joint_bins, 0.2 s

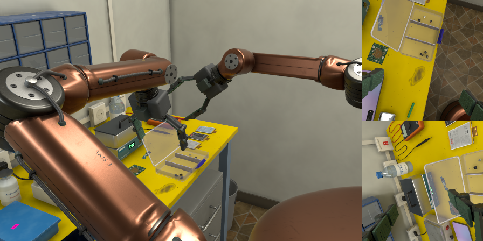R joints 123 42 -102 55 -49 38 -105, 903 53 222, 56 52 -64, -47 -44 -77, 100. L joints 135 70 -103 102 118 -64 8, 722 162 176, 23 -25 -94, -73 -69 1, 138. Torso joints 163. Camera -134 358 620, 88 -26 -39, -29 -96 -1

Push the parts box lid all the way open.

129 134 128 135 126 128 130 184 128 128 128 128 128 128 128 255 128
